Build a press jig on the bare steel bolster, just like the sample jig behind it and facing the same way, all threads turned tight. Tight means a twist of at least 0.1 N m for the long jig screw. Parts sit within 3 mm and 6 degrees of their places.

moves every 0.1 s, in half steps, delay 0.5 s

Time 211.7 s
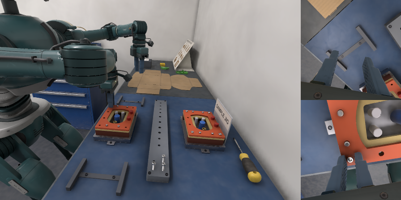C525 R460584411500600502508502400015e468520335 L487557460500600500554500416042e439513518

R500500500500476500500
hold
R500500500500500500485
hold
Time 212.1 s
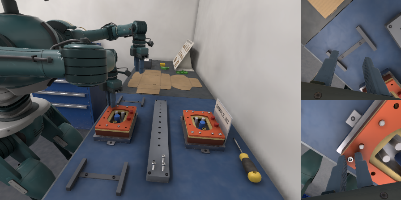C525 R460584411499600501579501439015e468519335 L487557460500600500554500416042e439513518

hold
hold
R500500500500508500500
R500500500500548500500
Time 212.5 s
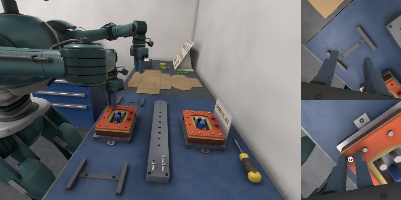C525 R460584411499600501590501455014e468519335 L487557460500600500554500416042e439513518

R500500500500588500500
R501500499500606500500
R501500499500612500500
R501500499500612500500
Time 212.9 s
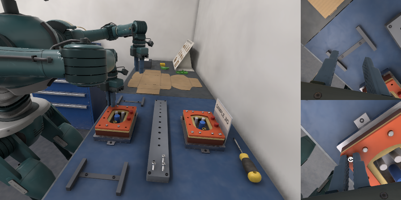C525 R460584411499600501589501455009e468519335 L487557460500600500554500416042e439513518

R501500499500612500500
R501500499500612500500
R501500499500610500500
R501500499500612500500
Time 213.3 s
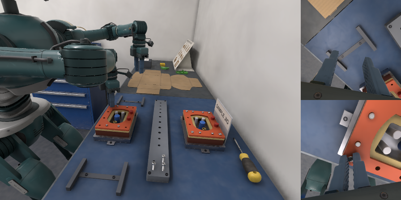C525 R460584411499600502545502411009e468520335 L486557460500600500554500416042e439513518

R501500499500612500500e500496500
R501500499500612500500
R500500497499610501500
R500500497499610501500
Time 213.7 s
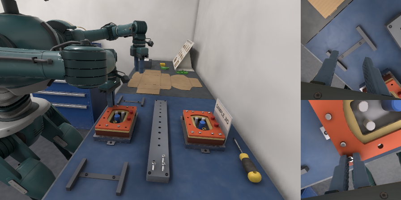C525 R460584411500600502463502407009e468520335 L486557460500600500554500416042e439513518

R500500497499612501500
R500500497499612501500
R500500497499610501500
R500500497499612499500
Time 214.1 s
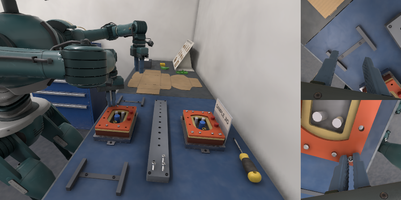C525 R460584411500600502406501465009e468520335 L487557460500600500554500416042e439512518

R500500497499612499500
R500500497499612501500
R500500497499612501500
R501500499500612500500
